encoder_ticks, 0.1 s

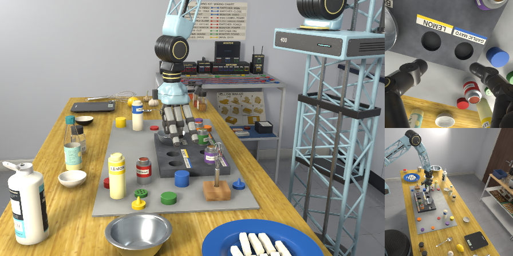R joints 4 53 5 107 -12 21 -73, 680 7 1033, -1 0 -100, 10 99 0, 71, tips 0 -48 175, 30 123 158, 0 46 177, -30 122 160. Torso joints 822. Base. Camera 1219 1116 1455, -46 -83 -31, -88 48 2
2089,2652,2108,3266,1913,2287,1214,71,0,-48,175,30,123,158,0,46,177,-30,122,160,822,0,0,2048

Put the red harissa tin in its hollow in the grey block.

2055,2687,2105,3159,1947,2354,1275,70,0,-47,174,30,124,157,0,46,177,-30,125,157,822,0,0,2048
